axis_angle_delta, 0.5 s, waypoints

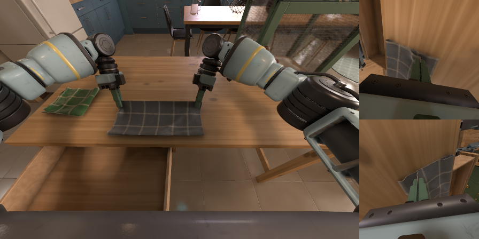R 582 -73 835, -41 24 -88, -91 1 43, 2. L 584 252 834, -43 -10 -90, 90 -1 -43, 2. Base. Head 0 52. Camera 223 0 1190, 62 0 -79, 0 -100 0

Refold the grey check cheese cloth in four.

right position: 1.7 0.0 -1.0; rotation: -0.62 -0.79 -0.01 0.1; gripper: 0.1
left position: 1.7 -0.1 -1.0; rotation: 0.74 -0.65 -0.15 0.1; gripper: 0.2
base: 0.0 0.0 0.0
